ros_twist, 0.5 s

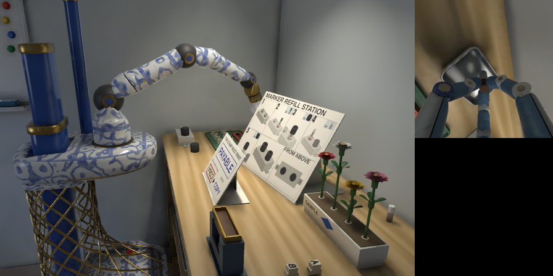R 757 133 62, 43 0 -90, 64 -70 30, 10, tips 0 -12 146, 11 6 146, -12 6 146. Base. Camera 198 -1238 488, 18 93 -31, 98 -19 0

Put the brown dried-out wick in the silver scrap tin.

twist: {linear: {x: 0.001, y: 0.000, z: -0.016}, angular: {x: -0.01, y: 0.00, z: 0.01}}
gripper: {position: 0.000}
thumb: {thumb_x: 0.000, thumb_y: -0.007, thumb_z: 0.004}
index: {index_x: 0.008, index_y: 0.005, index_z: 0.006}
middle: {middle_x: -0.010, middle_y: 0.003, middle_z: 0.006}
cmd_vel: {linear: {x: 0.000, y: 0.000}, angular: {z: 0.000}}
